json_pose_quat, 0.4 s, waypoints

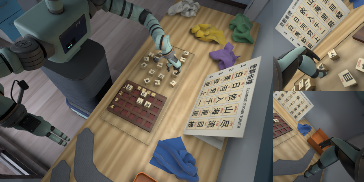R 418 -424 1084, 0 0 -100, 100 -1 0, 81, tips 13 -10 103, 18 89 104, 3 90 105. L 634 166 833, 0 0 -100, -100 -6 0, 23, tips 12 -14 104, 12 -64 105, 5 -36 62. Base. Camera 711 -408 1580, -24 42 -87, 88 48 -1
{"right": {"position": [0.418, -0.424, 1.084], "rotation": [0.001, 0.710, 0.704, 0.000], "gripper": 0.081, "thumb": [0.013, -0.010, 0.103], "index": [0.018, 0.089, 0.104], "middle": [0.003, 0.090, 0.105]}, "left": {"position": [0.634, 0.166, 0.833], "rotation": [0.001, 0.728, -0.685, -0.002], "gripper": 0.023, "thumb": [0.012, -0.014, 0.104], "index": [0.012, -0.064, 0.105], "middle": [0.005, -0.036, 0.062]}, "base": [0.000, 0.000, 0.000]}

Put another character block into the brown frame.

{"right": {"position": [0.419, -0.424, 1.084]}, "left": {"position": [0.646, 0.194, 0.828], "rotation": [-0.002, 0.733, -0.680, 0.001], "gripper": 0.024, "middle": [0.005, -0.036, 0.061]}}
